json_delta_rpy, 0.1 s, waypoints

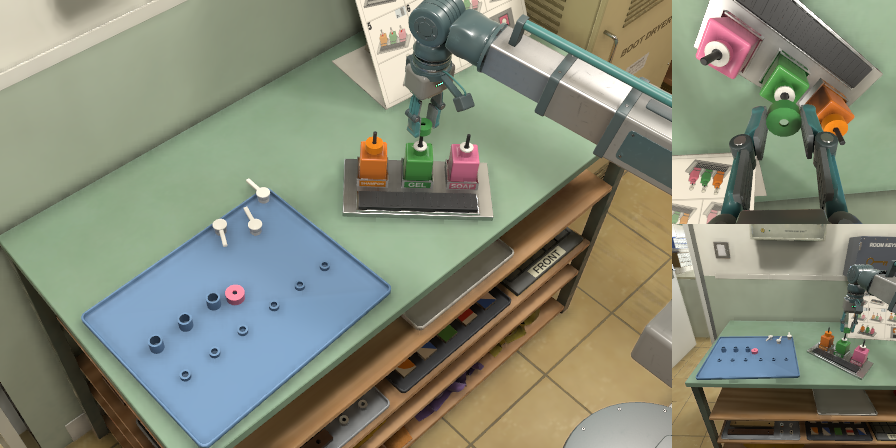R 665 133 154, 0 0 -100, 14 99 0, 31. Base. Camera -8 992 1184, 46 -44 -77, -68 -73 1

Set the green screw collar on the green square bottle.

{"arm": {"position": {"x": -0.7, "y": 0.7, "z": -5.0}, "grip": 0.22}, "base": {"forward": -0.2, "left": -0.3, "turn_left": 0.0}}
